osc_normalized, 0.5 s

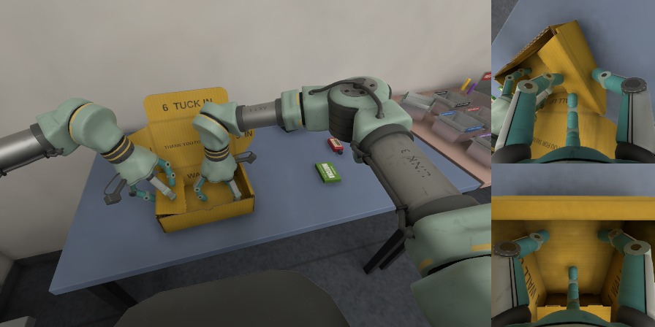R 521 -28 17, -1 0 -100, -91 42 1, 83, tips 0 -49 147, 43 25 147, -43 25 146. L 508 112 77, 3 -38 -93, -7 92 -38, 45, tips 0 41 147, 21 -13 147, -21 -13 147. Base. Camera 104 -16 521, 72 -14 -68, -19 -98 0

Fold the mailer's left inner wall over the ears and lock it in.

[0.000, 0.000, 0.000, 0.000, 0.000, 0.000, -0.17, 0.000, 0.000, 0.000, -0.007, 0.003, 0.000, -0.002, 0.007, -0.001, -0.002, 0.023, -0.110, 0.340, 0.025, 0.000, 1.00, 0.000, -0.186, -0.057, -0.153, 0.088, -0.099, 0.154, 0.091, -0.097, 0.000, 0.000, 0.000]
